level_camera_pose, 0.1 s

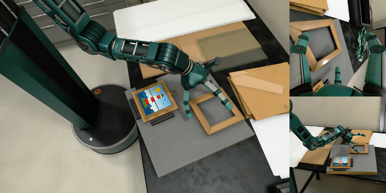R 157 583 272, 49 63 -60, -47 -39 -79, 148, tips 0 -85 153, 73 42 153, -73 42 153. Base. Camera 696, -11 87 48, 99 13 0
R539646318549563440453461421148t500500500i500500500m500500500 B500500500

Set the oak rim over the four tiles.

R546646315538564433440462429148m500499500
